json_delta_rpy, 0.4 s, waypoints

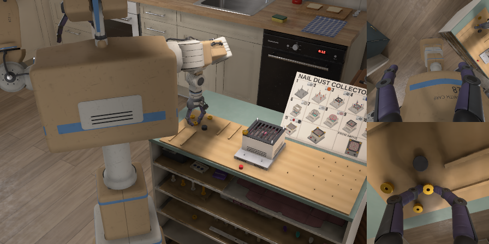R 388 -394 25, 0 1 -100, -36 93 1, 19, tips 0 -18 146, 0 18 146. L 275 72 559, 0 0 -100, 0 -100 0, 126, tips 0 75 146, 0 -74 147. Base. Camera -1206 6 1148, 81 -17 -56, -22 -97 -2

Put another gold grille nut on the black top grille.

{"right": {"position": {"x": -3.0, "y": -4.1, "z": 31.3}, "rotation": {"roll": 0.0, "pitch": 0.0, "yaw": 1.0}, "grip": 0.03, "thumb": {"thumb_x": 0.0, "thumb_y": 8.6, "thumb_z": -3.0}, "index": {"index_x": 0.0, "index_y": -12.5, "index_z": -4.1}}, "left": {"position": {"x": -0.1, "y": 0.0, "z": 0.0}}}
